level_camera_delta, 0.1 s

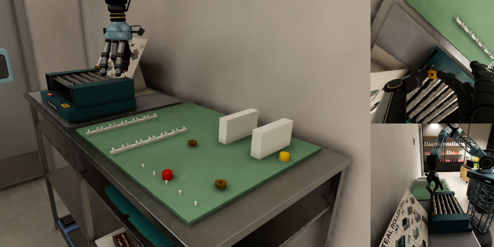R -256 198 1169, 1 100 0, -25 0 -97, 19, tips 0 -23 176, 30 97 176, 0 20 178, -30 95 176. Base. Camera 384, 0 36 93, 100 0 0

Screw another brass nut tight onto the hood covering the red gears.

R508504497499500501485t500509497i500500500m500487495r500500500
